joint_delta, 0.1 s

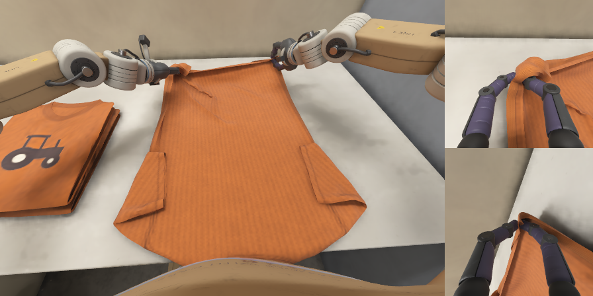R joints 103 29 -109 67 -27 -20 -77, 738 -266 864, 86 8 -51, -47 -29 -83, 0, tips 0 -7 147, 0 8 148. L joints 91 24 -87 78 -32 -31 -154, 688 112 860, 81 -30 -50, -23 -95 19, 0, tips 0 7 147, 0 -10 148. Torso joints 327. Base. Head -6 54. Camera 118 -8 1185, 57 -6 -82, -10 -99 0

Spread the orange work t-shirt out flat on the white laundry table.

R504507501514498493502500t500536474i500451458 L501505502512497493504500t500464474i500550458 B516500500 E500499
